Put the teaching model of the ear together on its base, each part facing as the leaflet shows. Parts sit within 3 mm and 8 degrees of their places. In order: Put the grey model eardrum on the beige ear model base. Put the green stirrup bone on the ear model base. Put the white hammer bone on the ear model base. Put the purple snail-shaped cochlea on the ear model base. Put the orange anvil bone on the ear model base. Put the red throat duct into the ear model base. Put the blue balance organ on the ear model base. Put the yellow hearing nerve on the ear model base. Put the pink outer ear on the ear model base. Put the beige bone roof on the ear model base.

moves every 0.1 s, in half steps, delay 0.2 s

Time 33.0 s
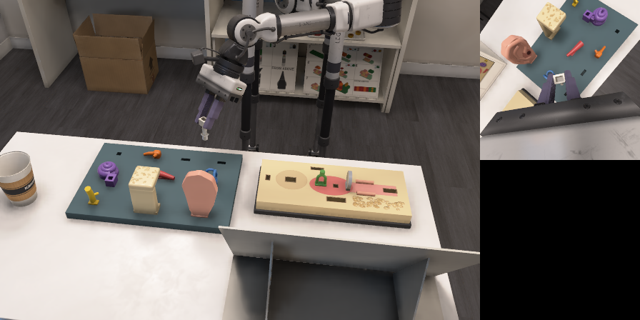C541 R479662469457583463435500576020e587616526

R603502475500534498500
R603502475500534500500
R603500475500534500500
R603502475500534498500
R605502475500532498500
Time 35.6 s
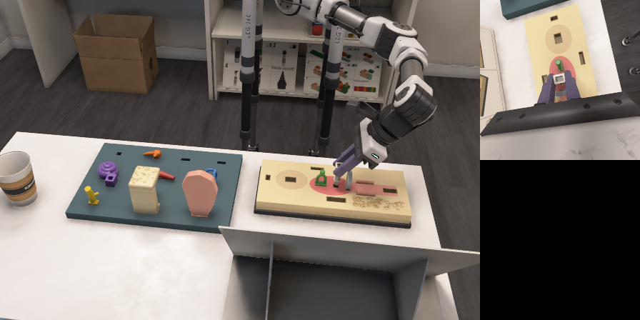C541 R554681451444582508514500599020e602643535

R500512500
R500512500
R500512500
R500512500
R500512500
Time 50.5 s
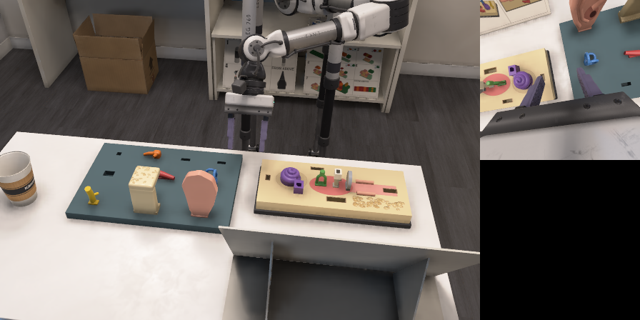C541 R496676466492583444401499513064e585618524

R400500530
R400502532
R400504532
R400506530
R400512530
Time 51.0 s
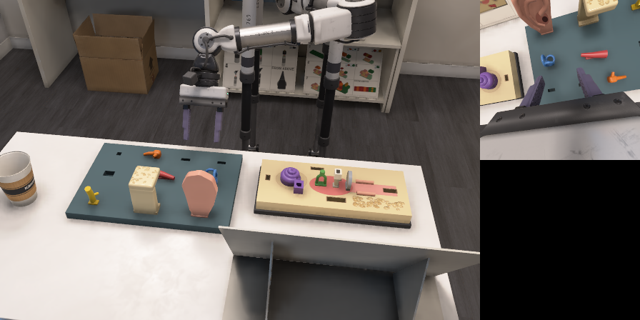C541 R469676474492583444401500513064e561618515

R404522530
R413530528500500498500
R436538520
R461544512
R483538505500502502500
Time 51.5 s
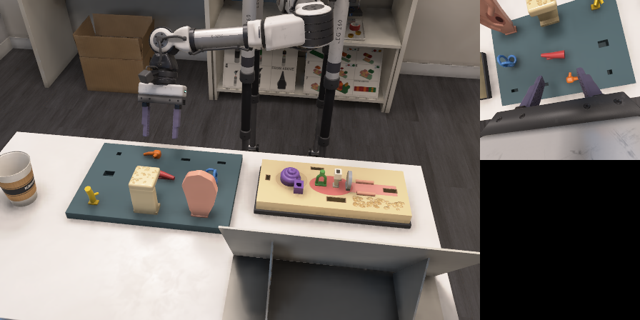C541 R444682483493583445401501513064e537623512

R494526503
R500514502
R500506500
hold
hold
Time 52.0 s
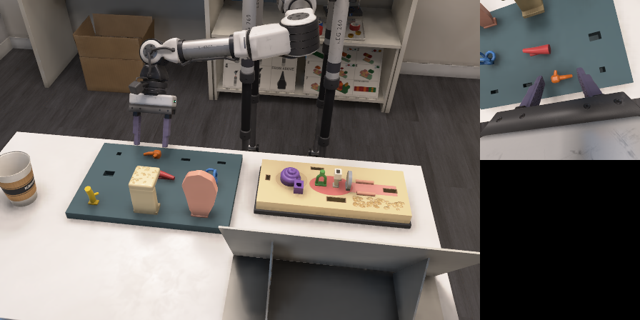C541 R441689484492583445401500514064e535626512

hold
R500510498502500500500
R500520498
R500528498502498500500
R500530500
R500524500
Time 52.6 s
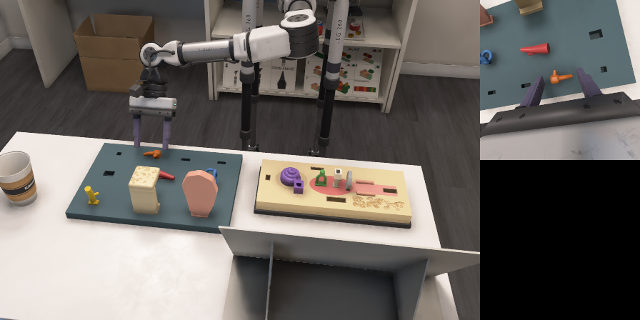C541 R441692483492584446401500514064e535627512

R500516500
hold
hold
R500500500500500500460
R500500500500500500460
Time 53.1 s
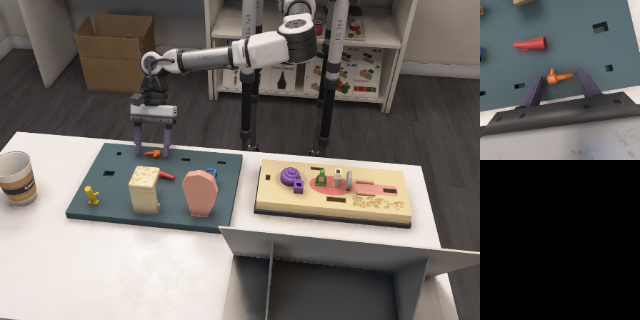C541 R441697483493584446401500513064e534630511

R500500500500500500460
hold
R500500500500500500460
R500500500500500500490
R500500500500500500490
R500500500500500500490
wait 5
R500490500
R500476500
R502452500
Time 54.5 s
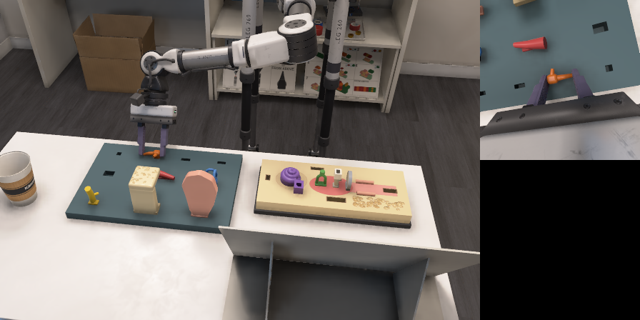C541 R441697483493584446401500513046e534630511

R508430497
R523414492
R541410489
R562420482e566450509
R581436477
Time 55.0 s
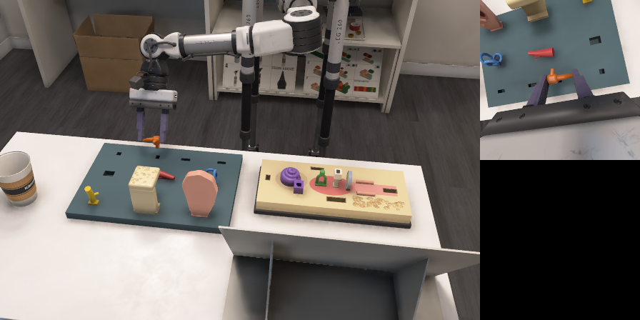C541 R444680482493584446401500513046e540620512

R593456473
R599472472
R602486469
R604494469
R607500471
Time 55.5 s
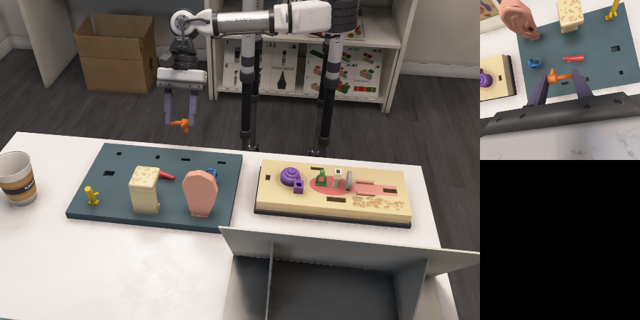C541 R467666476492584446401500513046e565613517

R607500471
R604500469
R604502469
R605502471
R607500471
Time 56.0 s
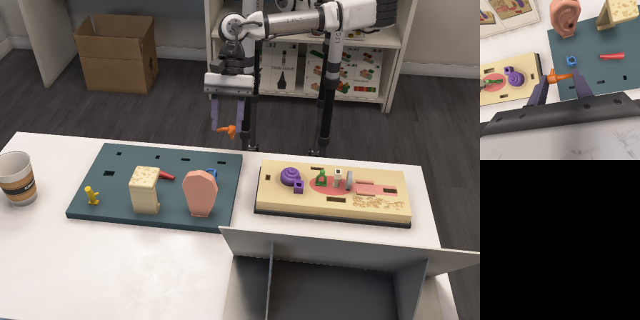C541 R496666467492584446401500513046e589615527

R605500471
R604502469
R606502469
R607504471
R603510471
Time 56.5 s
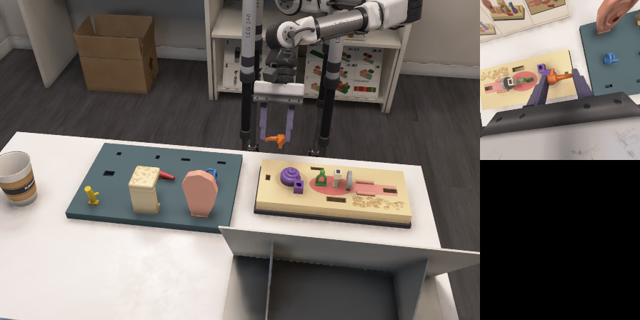C541 R524666458492584446401500513046e606619541

R599514472498498498500
R581522477
R560526484
R535526490
R513524496
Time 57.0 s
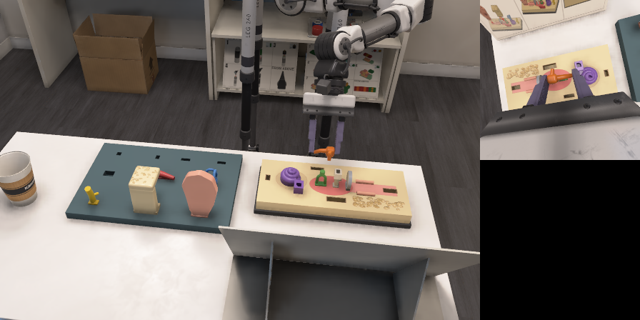C541 R547669452493583445401500513046e614623549

R502516500
R498508500
hold
hold
hold
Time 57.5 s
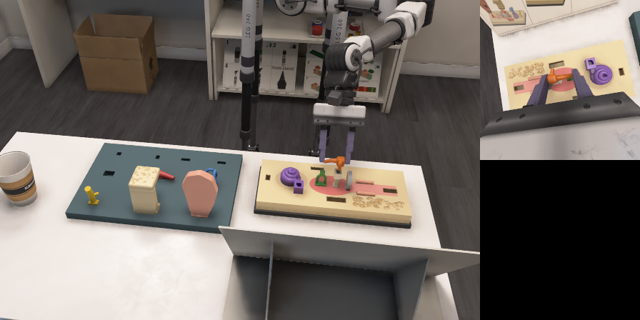C541 R552675450493583445401500512046e616626551

R500502502502502500500
R500506502502502502500
R500508502
R500510500
R500512500
R500512500
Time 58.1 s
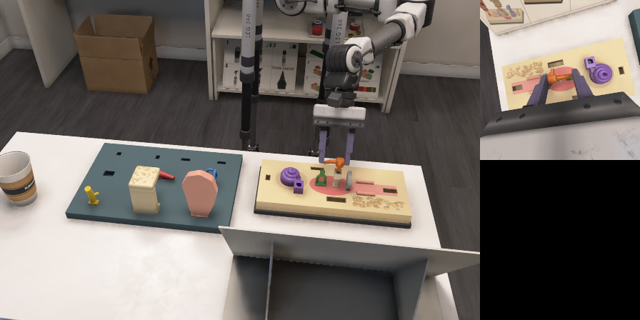C541 R552676451492583445401499513046e616627551

R500512500
R500512500
R498512500
R498510500
R500508500
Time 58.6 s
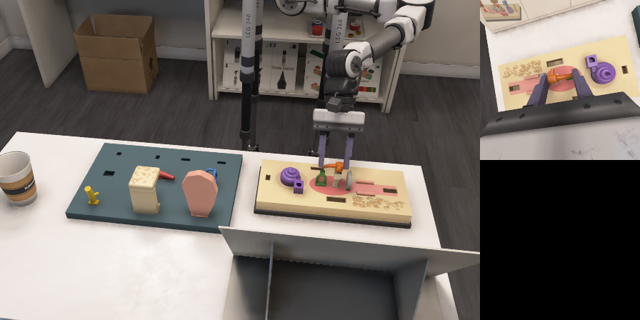C541 R552679451492583446401499513046e616629551

hold
hold
R500500500500500500500
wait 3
R500502500500500500510
R500502500500500500508
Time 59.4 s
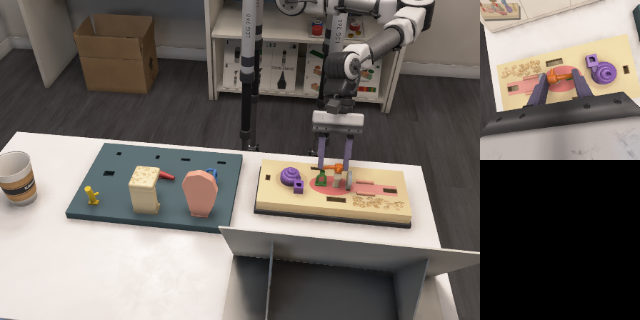C541 R552680451492583445401500513046e616629551

hold
hold
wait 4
R500492500
R498480500502500500500
R492462501
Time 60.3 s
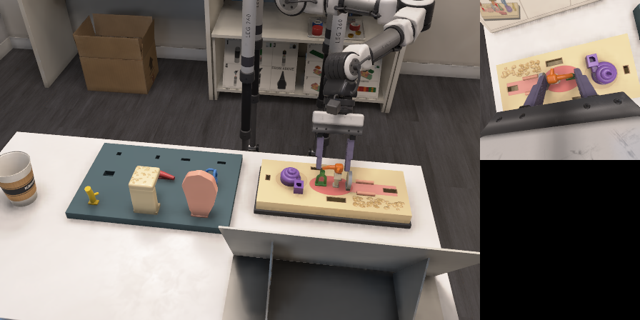C541 R552679451492583445401500513054e616629551

R478448502500502500500
R444454505500504500500
R412468508500504500527
R396484511500506500500
R394490511500506500500
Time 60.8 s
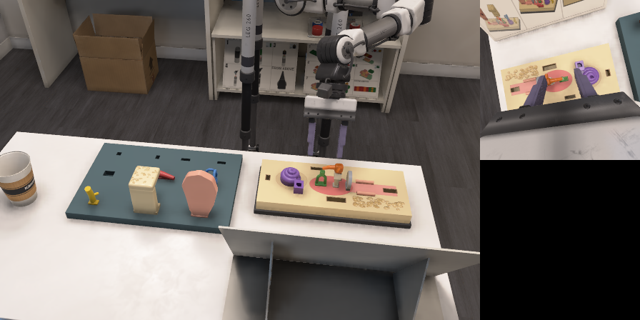C541 R540669452491584446401500515054e611623546

R394494511500506500500
R392498511500506500500
R392500511500506500500
R394500511500506500500
R394498511500508500500
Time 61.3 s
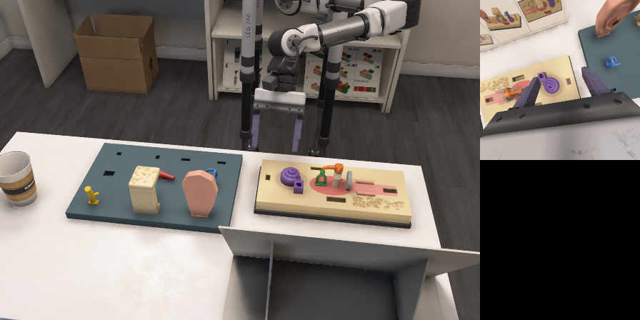C541 R515668455489584446402500520081e600620535

R394500511498508500500
R394500511498506500500
R394500511500506502500
R393504513500506502500
R395510513500506500500
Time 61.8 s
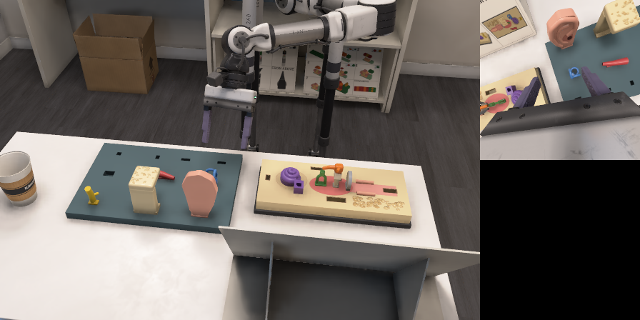C541 R483668459485584447404500527081e577619520

R396520511500506500500
R400530510500506500500
R411548510498506500500
R427562510498506500500
R455566507
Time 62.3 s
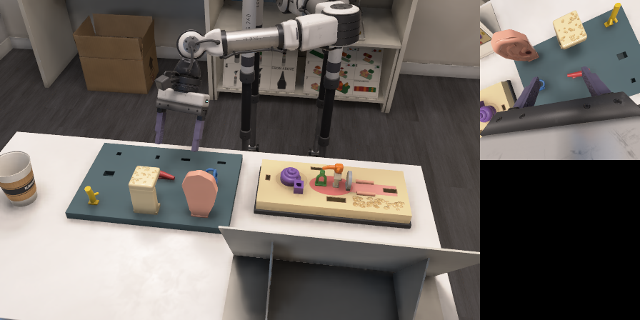C541 R456675462483584448405500532081e555622513

R478558504
R492542501
R498528500
R500516500
hold
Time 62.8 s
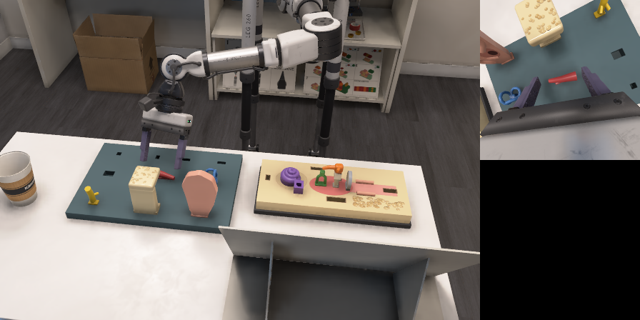C541 R450688463482583448406500533081e549630512

R500500500
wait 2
R500510500500502500500
R498520500502502502500
R500530500
R500532500
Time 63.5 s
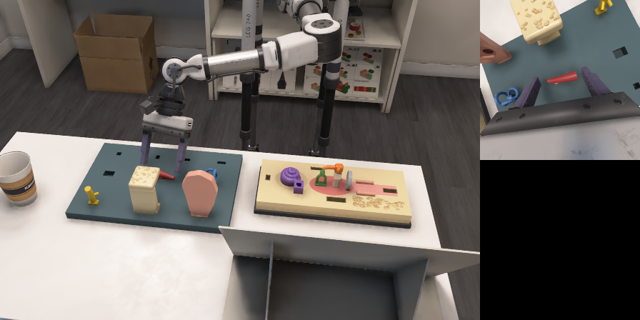C541 R450690463481584448406500534081e549631511

R500524500
R498514500
R500508500
hold
hold
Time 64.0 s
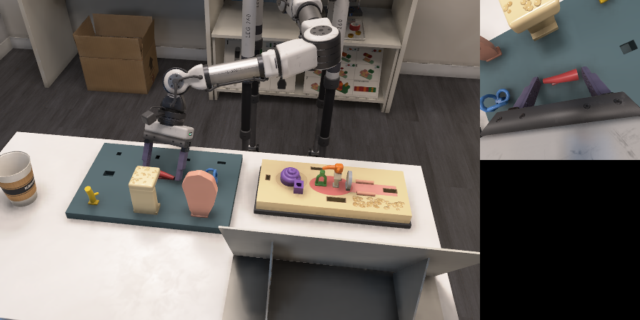C541 R449696463480584449406499534081e549634511

R500500500500500500460
R500500500500500500460
R500500500500500500460
hold
R500500500500500500460
R500500500500500500490
R500500500500500500490
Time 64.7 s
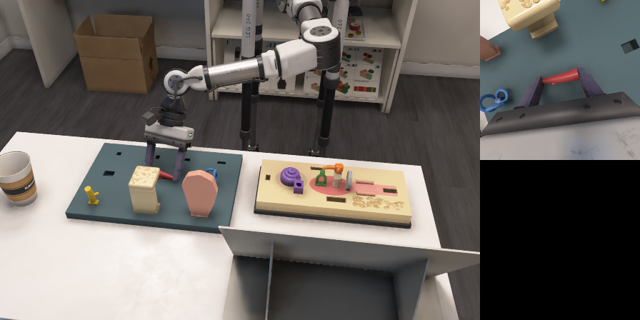C541 R450697463481584449406499534065e549634511

R500500500500500500490
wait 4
R500488500
R500474500
R504452501
R514436502
R541428501e542454509
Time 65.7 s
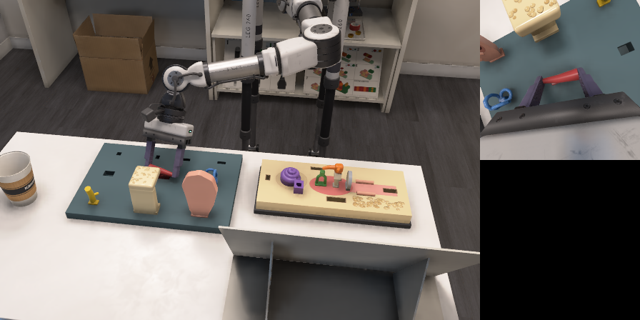C541 R450693463481584449406499534065e549633511

R569434501
R589448502
R600468504
R606482503
R608490503
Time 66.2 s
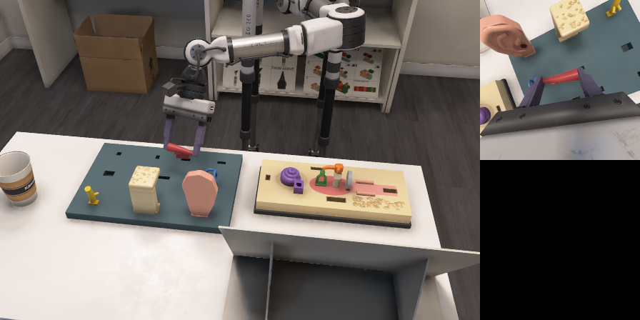C541 R469676463480584449406499534065e568622516

R608496503
R610500504
R610502504
R608500503
R608500503
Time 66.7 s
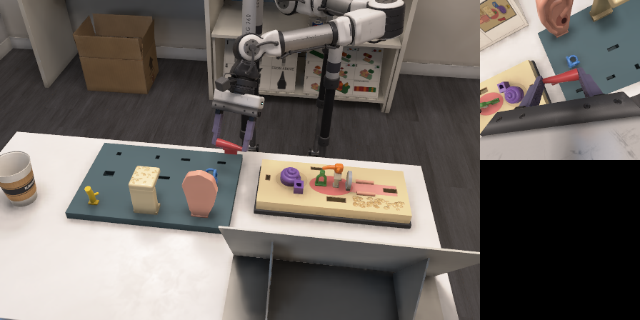C541 R498675464480583449406499534065e593622529

R608502503
R608506503
R606508503498500498500
R606516503
R600524504
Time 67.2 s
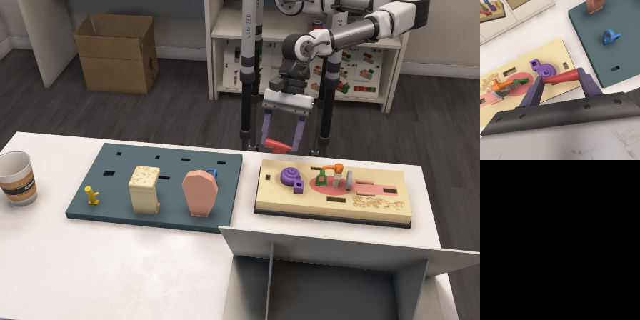C541 R524675465481583448406499534065e609624543

R580532503
R553538502
R526534500
R508528501
R502516500
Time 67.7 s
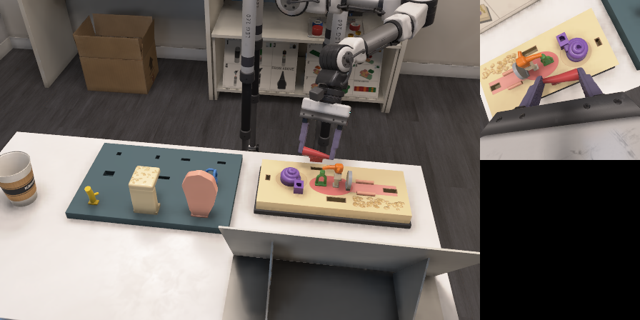C541 R545684465481583448406500534065e621630559

R500508500
hold
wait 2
R500502500
R502506502502500502500
R502510502
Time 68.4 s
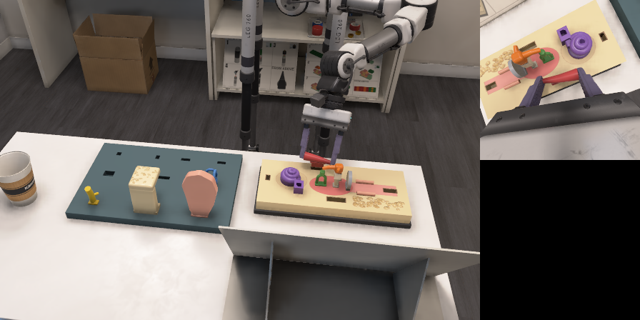C541 R545686465481583448406500534065e621632559

R502512500
R500512500
R500512500
R500512500e497498496
R500512500
